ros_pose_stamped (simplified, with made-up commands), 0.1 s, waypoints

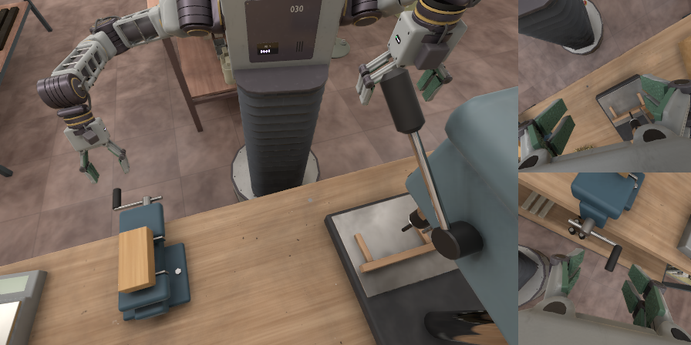R 462 -527 1056, 45 11 -88, 38 -92 8, 75. L 472 186 1296, 0 0 -100, 0 100 0, 112. Camera 848 -85 1655, -51 -1 -86, 4 100 -4
right_pose: {position: {x: 0.4618, y: -0.5270, z: 1.0557}, orientation: {x: -0.950, y: -0.197, z: -0.241, w: 0.010}}
right_gripper: {position: 0.0749}
left_pose: {position: {x: 0.4721, y: 0.1857, z: 1.2957}, orientation: {x: 0.000, y: -1.000, z: 0.000, w: 0.001}}
left_gripper: {position: 0.1120}

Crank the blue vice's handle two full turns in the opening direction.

right_pose: {position: {x: 0.4624, y: -0.5449, z: 1.0411}, orientation: {x: -0.960, y: -0.112, z: -0.253, w: 0.031}}
left_pose: {position: {x: 0.4722, y: 0.1852, z: 1.2957}, orientation: {x: 0.000, y: -1.000, z: 0.000, w: 0.001}}
